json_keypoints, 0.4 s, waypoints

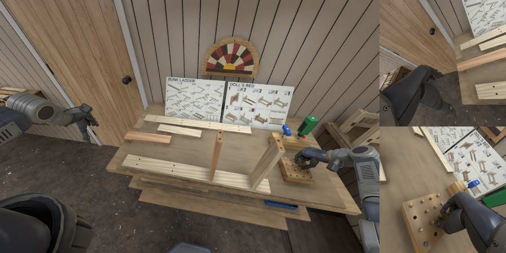R 582 -472 893, 0 0 -100, 82 57 0, 7, tips 15 31 124, 15 63 125, 6 43 74, -10 40 66, -21 39 59. L 440 500 1095, 0 0 -100, -93 -38 0, 92, tips 15 8 124, 21 -97 127, 4 -102 125, -12 -102 122, -28 -101 104. Base. Head 10 44. Camera 114 15 1518, 71 13 -69, 18 -98 0
{"right": {"points": [582.4, -472.3, 1012.8, 571.1, -479.8, 892.8, 593.6, -464.1, 892.8], "thumb": [15.3, 30.8, 124.1], "index": [15.2, 63.3, 125.3], "middle": [6.4, 43.3, 74.2], "ring": [-9.6, 40.1, 66.0], "little": [-21.3, 38.9, 59.4]}, "left": {"points": [440.5, 500.3, 1215.2, 388.4, 478.7, 1095.4, 492.0, 521.1, 1095.0], "thumb": [15.3, 7.6, 124.5], "index": [20.9, -97.0, 126.8], "middle": [4.3, -101.7, 125.0], "ring": [-12.4, -102.2, 121.7], "little": [-27.8, -101.2, 104.0]}, "base": [0.0, 0.0, 0.000], "head": [0.181, 0.763]}

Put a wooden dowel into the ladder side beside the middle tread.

{"right": {"points": [582.4, -472.2, 1012.3, 573.9, -477.8, 892.3, 590.5, -466.1, 892.3], "thumb": [15.4, 37.7, 124.2], "index": [16.4, 57.0, 125.4], "middle": [6.4, 43.4, 74.4], "ring": [-9.7, 40.1, 66.1], "little": [-21.0, 39.4, 59.9]}, "left": {"points": [440.6, 500.3, 1215.2, 388.3, 478.7, 1095.4, 492.2, 521.1, 1095.0], "thumb": [15.6, 7.8, 124.3], "index": [21.2, -101.4, 125.2], "middle": [4.5, -101.8, 125.0], "ring": [-12.4, -102.1, 121.0], "little": [-28.0, -100.7, 104.5]}}
